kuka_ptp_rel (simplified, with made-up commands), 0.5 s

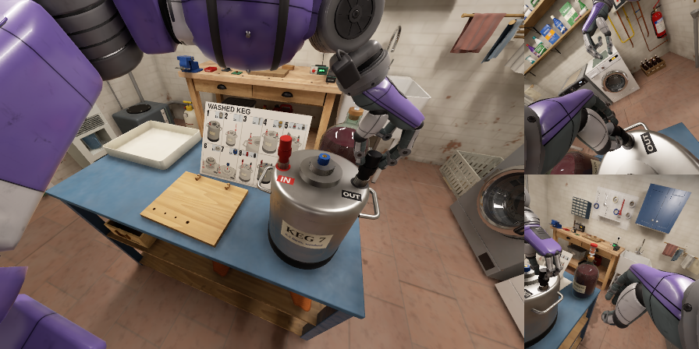R joints 120 95 -60 122 -79 64 -151, 435 -314 392, 17 32 -93, 97 10 21, 20, tips 15 29 125, 24 64 125, 6 64 125, -10 40 66. L joints 144 22 -102 94 121 -49 -15, 484 -85 326, 4 -3 -100, -16 99 -3, 21, tips 17 -28 124, 24 -64 125, 6 -64 125, -10 -43 56. Torso joints 397. Base. Head 18 43. Camera 176 26 522, 70 23 -68, 32 -95 0

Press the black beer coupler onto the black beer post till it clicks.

R: PTP_REL {A1 -0.03, A2 -0.07, A3 -0.02, A4 0.09, A5 -0.12, A6 -0.01, A7 0.15}
R: GRIP(20.0)
L: PTP_REL {A1 6.24, A2 2.74, A3 1.79, A4 -2.09, A5 5.29, A6 -6.30, A7 0.87}
L: GRIP(50.6)
L: SET_thumb({thumb_x -2.1, thumb_y 17.6, thumb_z 0.4})
L: SET_index({index_x 0.1, index_y -17.3, index_z 0.0})
L: SET_middle({middle_x 0.0, middle_y -17.2, middle_z 0.2})
L: SET_ring({ring_x 0.0, ring_y 1.2, ring_z 5.4})
